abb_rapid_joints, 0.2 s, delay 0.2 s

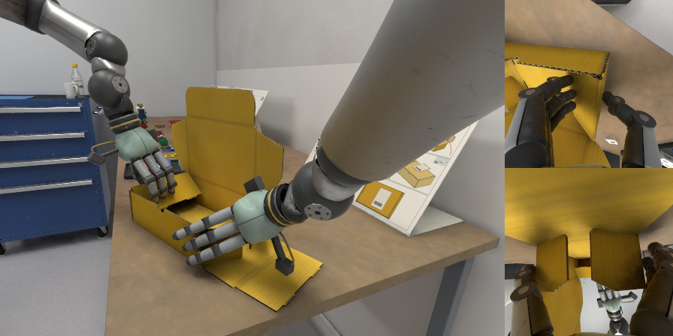R joints 58 61 -96 98 -25 24 -51, 469 -158 41, 7 80 -60, -100 9 0, 126, tips 0 -90 137, 23 89 137, 0 86 139, -23 97 134. L joints 83 33 -111 117 -52 -25 74, 446 52 62, 20 -26 -94, 5 97 -25, 38, tips 0 29 144, 23 -31 147, 0 -27 146, -23 -27 146. Torso joints 786. Base. Camera 148 -485 310, 73 62 -31, 65 -76 3
T_ROB_R: MoveAbsJ [58.4,61.3,-96.2,97.8,-25.2,24.3,-51.4], vmax, fine, tool0;
T_ROB_R: g_MoveTo 126.1;
T_ROB_R: Set_thumb [0.0,-89.8,136.7];
T_ROB_R: Set_index [23.0,88.7,137.1];
T_ROB_R: Set_middle [0.0,85.7,139.1];
T_ROB_R: Set_ring [-23.0,97.3,133.9];
T_ROB_L: MoveAbsJ [83.0,33.3,-110.6,117.3,-52.2,-25.3,74.1], vmax, fine, tool0;
T_ROB_L: g_MoveTo 38.0;
T_ROB_L: Set_thumb [0.0,29.0,143.9];
T_ROB_L: Set_index [23.0,-31.1,147.0];
T_ROB_L: Set_middle [0.0,-26.7,146.0];
T_ROB_L: Set_ring [-23.0,-27.2,146.0];
Set_torso [786.1];
Set_base [0.0,0.0,0.0];

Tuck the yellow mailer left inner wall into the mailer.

T_ROB_R: MoveAbsJ [58.3,61.1,-96.3,97.5,-25.0,24.3,-51.9], vmax, fine, tool0;
T_ROB_R: Set_thumb [0.0,-88.0,137.9];
T_ROB_R: Set_index [23.0,88.4,137.3];
T_ROB_R: Set_middle [-1.0,85.4,139.3];
T_ROB_R: Set_ring [-23.0,94.3,136.6];
T_ROB_L: MoveAbsJ [82.3,29.8,-112.1,117.7,-55.8,-31.3,79.0], vmax, fine, tool0;
T_ROB_L: g_MoveTo 32.2;
T_ROB_L: Set_thumb [0.0,24.4,143.7];
T_ROB_L: Set_index [23.0,-26.4,146.1];
T_ROB_L: Set_middle [0.0,-24.9,146.0];
T_ROB_L: Set_ring [-23.0,-25.9,146.0];
